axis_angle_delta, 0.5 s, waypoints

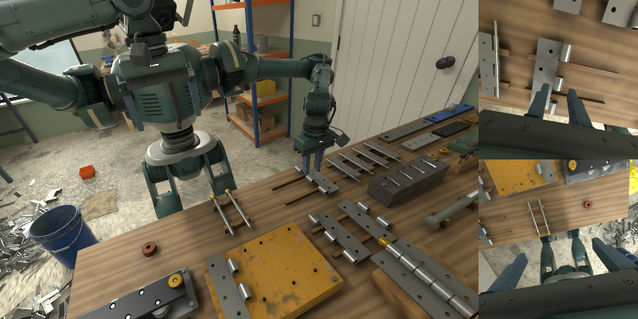R 351 -38 330, 0 0 -100, 0 -100 0, 110. L 380 331 68, 0 0 -100, 0 -100 0, 32. Base. Camera 820 -66 509, -77 28 -57, 41 91 -10

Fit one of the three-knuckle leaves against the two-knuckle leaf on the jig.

left position: 0.0 -0.1 -4.0; rotation: 0.34 -0.53 0.78 0.7
base: 0.0 0.0 0.0
